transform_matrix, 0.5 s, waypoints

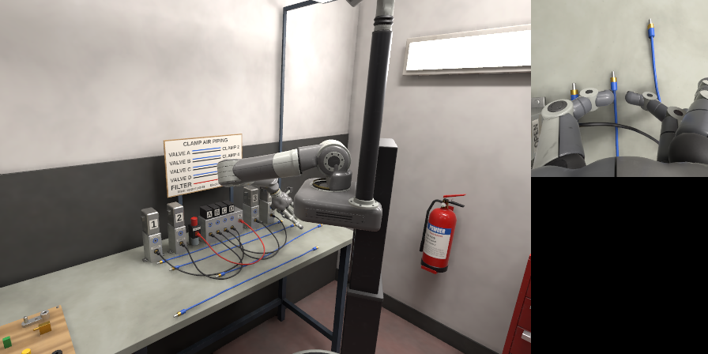R 291 -423 53, -40 -33 -86, -78 62 12, 17, tips 0 -21 158, 30 125 157, 0 19 160, -30 122 160. Base. Camera -36 1106 720, 29 -92 -27, -95 -30 2
matrix: -0.491 -0.775 -0.397 0.291 -0.714 0.619 -0.327 -0.423 0.499 0.122 -0.858 0.053; gripper: 0.017; thumb: 0.000 -0.021 0.158; index: 0.030 0.125 0.157; middle: 0.000 0.019 0.160; ring: -0.030 0.122 0.160
base: 0.000 0.000 0.000

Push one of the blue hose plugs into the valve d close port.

matrix: -0.503 -0.765 -0.401 0.292 -0.705 0.632 -0.320 -0.422 0.499 0.122 -0.858 0.018; middle: 0.000 0.020 0.160; ring: -0.030 0.126 0.156
